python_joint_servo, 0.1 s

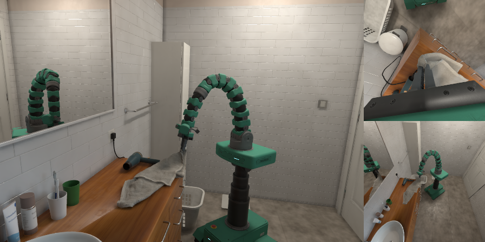R joints 11 5 11 31 -32 10 3, 483 -103 298, 22 2 -98, -7 100 1, 5. Torso joints 270. Camera 1345 1153 799, -55 -81 -20, -83 55 3
arm.servo_j([0.198, 0.094, 0.189, 0.543, -0.559, 0.174, 0.056])
arm.gripper.move(0.005)
torso.move(0.270)

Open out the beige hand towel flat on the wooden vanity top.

arm.servo_j([0.221, 0.113, 0.161, 0.552, -0.548, 0.145, 0.080])
arm.gripper.move(0.000)
